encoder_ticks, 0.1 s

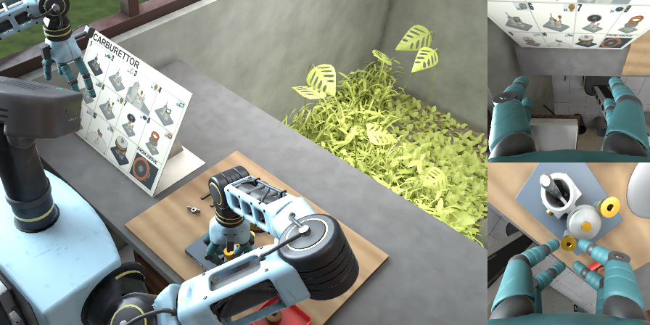R joints 126 37 -127 125 107 -64 120, 369 -120 103, 0 0 -100, 71 -70 0, 25, tips 19 -20 130, 19 21 131, -19 13 128, -19 -13 128. L joints 11 106 9 106 -68 104 -72, 371 432 274, 0 0 -100, 0 -100 0, 112, tips 19 66 131, 19 -66 131, -19 -66 131, -19 66 131. Torso joints 640. Base. Camera -143 -593 1054, 55 48 -69, 69 -73 4
3478,2464,606,3470,3264,1319,3410,25,19,-20,130,19,21,131,-19,13,128,-19,-13,128,2170,3257,2148,3252,1269,3230,1231,112,19,66,131,19,-66,131,-19,-66,131,-19,66,131,640,0,0,2048

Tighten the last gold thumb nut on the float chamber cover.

3441,2489,633,3449,3242,1289,2971,26,19,-21,131,19,21,131,-19,21,131,-19,-21,131,2171,3256,2147,3253,1267,3230,1232,112,19,66,131,19,-66,131,-19,-66,131,-19,66,131,640,0,0,2048
